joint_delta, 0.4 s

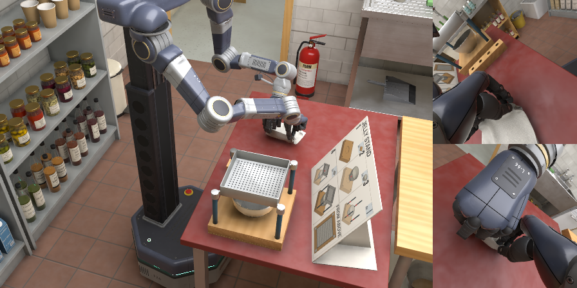R joints 5 57 -88 56 92 -47 -56, 466 106 43, 1 0 -100, -6 100 0, 0, tips 15 39 125, 25 50 125, 6 51 125, -10 40 63, -21 39 56. L joints 64 12 -72 93 48 -87 -76, 375 103 41, 0 0 -100, -6 100 0, 0, tips 14 -36 125, 24 -48 125, 6 -51 126, -10 -40 63, -21 -39 57. Torso joints 731. Base. Camera 916 -1296 1205, -37 67 -64, 88 48 0

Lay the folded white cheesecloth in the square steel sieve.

R501506502507499495509500t501514495i497493497m500495498r500500496l500500497 L499503503512503489510500t502484495i498507497m499507496r500500495l500499496
